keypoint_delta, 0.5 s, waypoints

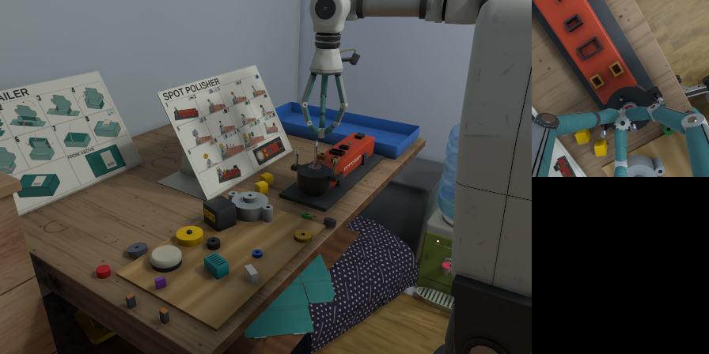R 145 372 1050, 0 100 0, -10 0 -99, 11, tips 0 -8 199, 10 7 199, -12 8 199. Base. Camera 1297, 0 44 90, 100 0 0

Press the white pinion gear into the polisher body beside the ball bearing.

R501557501500499491502500512t500509497i486494495m516492494 B500501500
